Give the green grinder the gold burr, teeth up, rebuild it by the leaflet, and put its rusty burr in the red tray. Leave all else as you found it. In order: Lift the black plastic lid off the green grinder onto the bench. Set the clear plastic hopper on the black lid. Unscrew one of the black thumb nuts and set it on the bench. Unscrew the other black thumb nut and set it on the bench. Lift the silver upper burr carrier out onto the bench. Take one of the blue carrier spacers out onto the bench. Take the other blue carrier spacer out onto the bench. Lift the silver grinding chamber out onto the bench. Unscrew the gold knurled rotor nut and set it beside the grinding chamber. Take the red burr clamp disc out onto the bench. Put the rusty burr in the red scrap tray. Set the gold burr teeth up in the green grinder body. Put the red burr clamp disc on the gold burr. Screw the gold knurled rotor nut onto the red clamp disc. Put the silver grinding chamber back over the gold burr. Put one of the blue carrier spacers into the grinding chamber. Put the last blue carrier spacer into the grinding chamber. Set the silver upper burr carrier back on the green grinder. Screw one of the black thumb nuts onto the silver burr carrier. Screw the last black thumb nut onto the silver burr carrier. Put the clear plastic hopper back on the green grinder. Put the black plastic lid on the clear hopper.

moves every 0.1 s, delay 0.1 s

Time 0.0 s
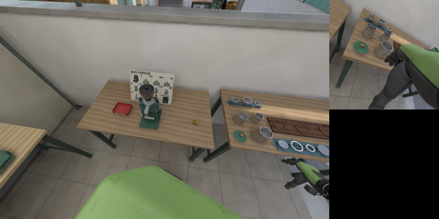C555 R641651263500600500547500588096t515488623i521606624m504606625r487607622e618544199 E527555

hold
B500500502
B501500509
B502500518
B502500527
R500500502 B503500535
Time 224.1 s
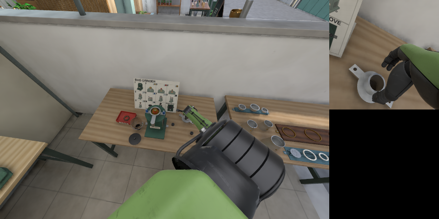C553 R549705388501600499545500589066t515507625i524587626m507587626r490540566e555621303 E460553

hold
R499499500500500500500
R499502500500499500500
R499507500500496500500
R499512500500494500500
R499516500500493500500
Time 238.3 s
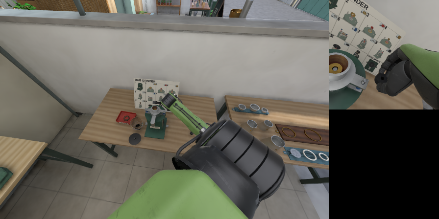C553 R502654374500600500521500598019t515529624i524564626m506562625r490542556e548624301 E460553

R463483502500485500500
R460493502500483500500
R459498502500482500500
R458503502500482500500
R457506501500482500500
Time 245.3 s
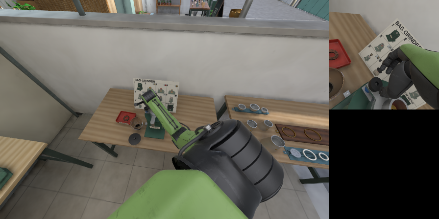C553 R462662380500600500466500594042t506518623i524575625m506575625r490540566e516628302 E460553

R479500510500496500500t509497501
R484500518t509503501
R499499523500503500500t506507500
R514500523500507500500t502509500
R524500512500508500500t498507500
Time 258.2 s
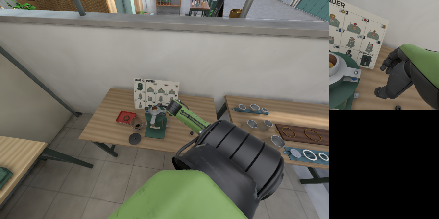C553 R514661363487599507545500589042t515519625i523576626m506575625r490540566e569620290 E460553

R535539491498498497500
R535539492498494497500
R535539492499490497500
R534538491499487497500
R534537491499484497500
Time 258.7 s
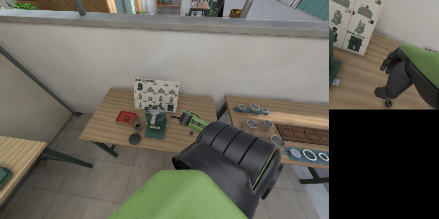C553 R533682358492600503535500594042t515519625i523576626m506575625r490540566e581613283 E460553

R533536492499483497500
R533536492499482497500
R532537492500484497500
R530536493500487497500
R520531495500491498500
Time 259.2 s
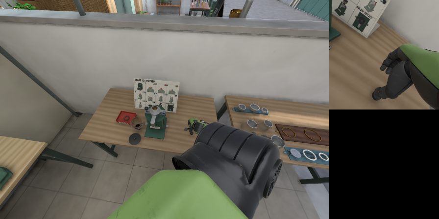C553 R551703353498600500505500600042t515519625i523576626m506575625r490540566e584611278 E460553

R509523498500495498500
R502513500500498499500
R500504501
hold
R500500500500500500500
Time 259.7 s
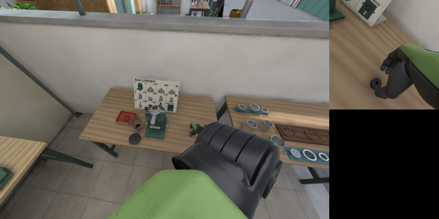C553 R556711352500600500498500600042t515519625i523576626m506575625r490540566e581614278 E460553

R500501500
R500508500500499500500
R499516500500498500500t500505500i500495500m500496500
R499518500t500513500i500487500m500488500
R499516500t500513500i500487500m500488500
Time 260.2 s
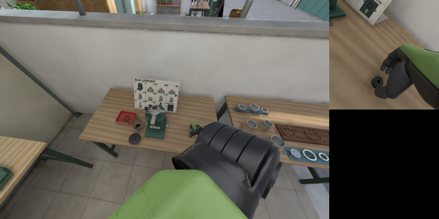C553 R555716352500600500497500600037t515521625i524573626m506573625r490540566e577618278 E460553

R500509500t500512500i500487500m500488500
Rt500504498i500498499m500499499
Rt501509496i499498498m500498498r500500498
Rt502515494i499496497m499495496r500500497
Rt501514496
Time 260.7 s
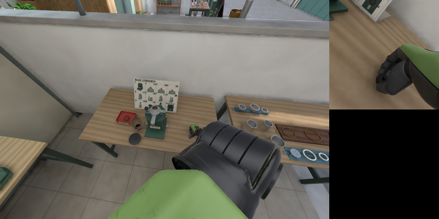C553 R555719352500600500497500600020t515530624i524564625m506566625r490541565e575619278 E460553

Ri499494499m500493498r500500497
Ri499493498r500500497
hold
Rr500501497
hold
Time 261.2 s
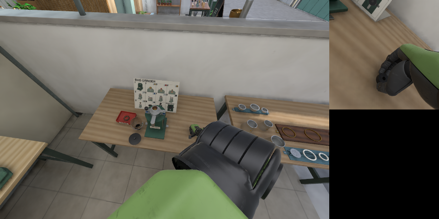C553 R555719352500600500497500600019t515530624i524563625m506565625r490541560e575619278 E460553

R500498500
R498489501i499495499r500501497
R495478502500501500500
R485469504500502500500
R475464507500504500500
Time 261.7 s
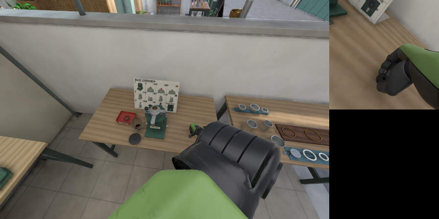C553 R554712353500600500498500600020t515530624i524564625m506565625r490542556e580615278 E460553

R469462509500507500500
R466462510500509500500
R466461510500511500500
R467461510500511500500
R467462510500510500500
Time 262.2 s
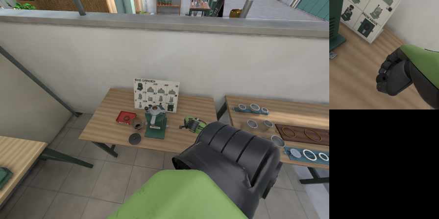C553 R537692358500600501513499599019t515530624i524564625m506565625r490542556e579615282 E460553

R466463510500509500500
R466462510500507500500
R467462510500505500500
R467462510
R466462510500499499500
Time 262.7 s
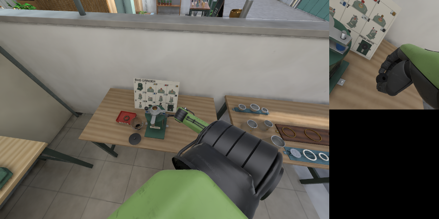C553 R519671364500600501526499596019t515530624i524564625m506565625r490542556e567621290 E460553

R464464511500495499500
R462468512500492500500
R463478512500489500500
R466488510500487500500
R477501507500489500500
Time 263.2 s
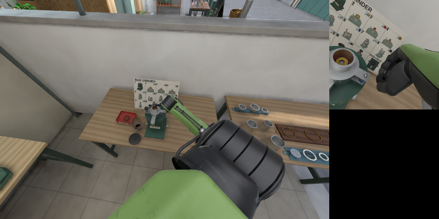C553 R500655370500600501513499599019t515530624i524564625m506565625r490542556e550626297 E460553

R488509503500493500500
R496508501
hold
hold
R500500500501499500500
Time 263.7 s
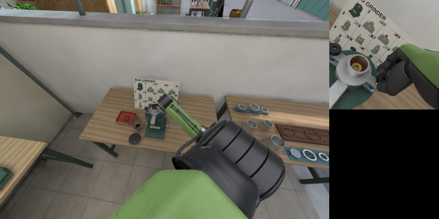C553 R495657372500600500504500600019t515530624i524564625m506565625r490542556e547627297 E460553

hold
R500500499500500500500
hold
hold
hold
R500500500501498499500
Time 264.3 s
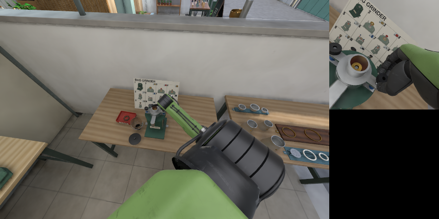C553 R495657372500600501504499600019t515530624i524564625m506565625r490542556e547627297 E460553

R500501500501496499500
R500503500
R500505499500498500500
R500506499
R500506500500499500500
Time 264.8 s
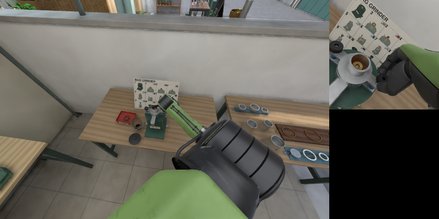C553 R495659372501600502499498600019t515530624i524564625m506565625r490542556e548627296 E460553

R500506500500499500500
R500505500
R500503500t500512497i499494498m499492497r500501500
hold
hold
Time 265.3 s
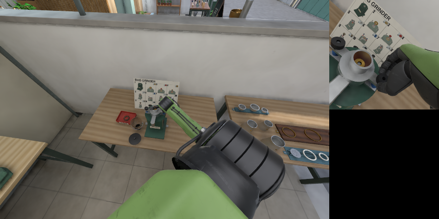C553 R495661372501600502498498600019t515530624i524563625m506565625r490543556e548627295 E460553

hold
R500500500t500512497i499495499m500494498
Rt500505499i500498500m500497499
Rt500499500i500501500m500501500
R500500501t500498500i500502500m500502500
R501501506499504501500t500497500i500503500m500503500
R501501512498507501500t500497500i500504500m500504500
R493501515499503501500t500492500i500509500m500509500r500499503
R486501515500497500500t500495499i500508500m500507500r500497506
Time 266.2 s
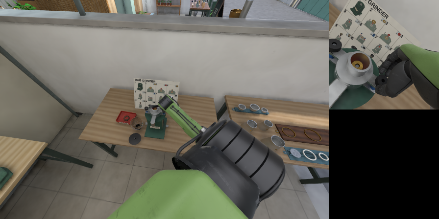C553 R495661375500600500504500600035t514519625i524568625m506569625r490543556e545627299 E460553

R489501518500498500500i500506500r500497507
R497500520500502500500t502504499r500499505
R509499518501506500500t501508499r500500504
R518499513501509500500t498509499
R523500503500509500500t495509499
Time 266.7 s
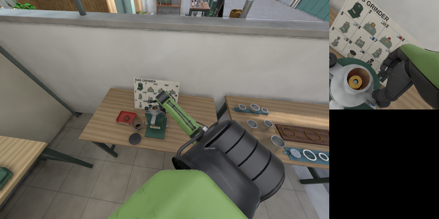C553 R495661383500600500508500600046t521515624i524575625m506575625r490540565e542625303 E460553

R522501492500507500500t492504500
R514502483500502500500t492500501r500500501
R503501479500497499500t493495501
R491501481500493500500t496492501
R482501487500490500500t500490501
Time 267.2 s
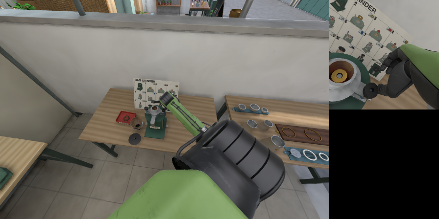C553 R500662377500600500513500599035t510526623i524575625m506575625r490540566e547626299 E460553

R478500497500490500500t503491502
R478500507500493500500t507494502
R486500516500498500500t510499501
R496500520500502501500t510505500
R508500519501506501500t507510500
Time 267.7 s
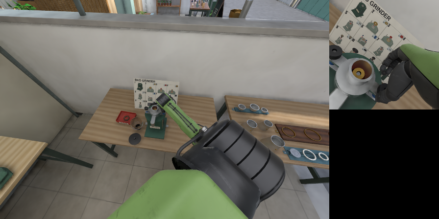C553 R492662380500600500502500600053t515507625i524575625m506575625r490540566e541627302 E460553

R518500514501508500500t502512500
R522500503500509500500t497511499
R522500492500507500500t493507499
R513501483t491502499
R504501479500498499500t491496501
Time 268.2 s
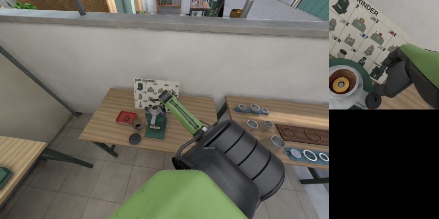C553 R500661381500600500516500599033t520527623i524575625m506575625r490540566e547625301 E460553

R492501481500493499500t494490502
R482501486500490500500t498487502
R477501496500490500500t502487502
R477500506500493500500t508491501
R485500516t510497501
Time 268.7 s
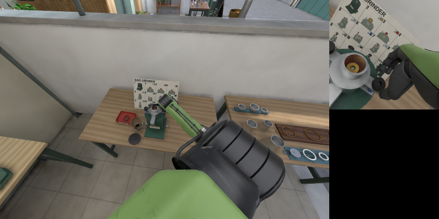C553 R494662376500600500502500600047t507513624i524575625m506575625r490540566e542627299 E460553

R495500521500502501500t510504500
R509500519501506501500t506509500
R518499513501509500500t502511500
R522500502500509500500t498511500
R521501492500507500500t493507500
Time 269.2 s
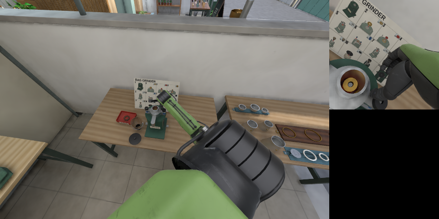C553 R496662384500600500511500599043t524517625i524575625m506575625r490540566e543625303 E460553

R515502483t491502500
R505502479500498499500t490496500
R492501481500492499500t492489501
R482501486500490500500t497485501
R477500496500491500500t501486501
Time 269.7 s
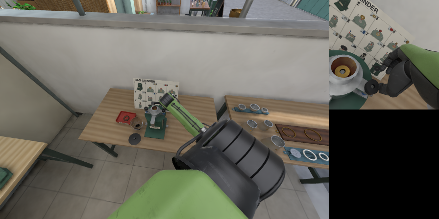C553 R498662376500600500509500600035t508526623i524575625m506575625r490540566e546627298 E460553

R476500506500492500500t507490501
R482499517t510497501
R491499523500501501500t511504501
R507499523500507501500t508511501
R522500516500511500500t503510500
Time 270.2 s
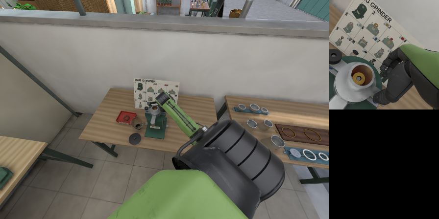C553 R492662383500600500503500600050t516511624i524575625m506575625r490540566e540626303 E460553

R528500502500511500500t499506500
R526500489501509500500t497503500
R513499480501503500500
R499500476500496500500t497497500
R487500481500491500500
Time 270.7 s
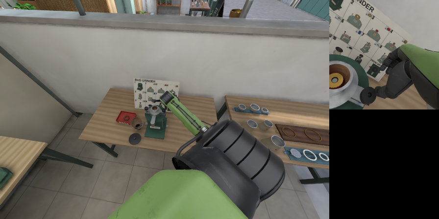C553 R501662380500600500516500599038t514522624i524575625m506575625r490540566e548625300 E460553

R481500487500490500500t501496500
R484500488500492500500t504495501
R490499487500495500500t507495501
R496499492
Rt501501500
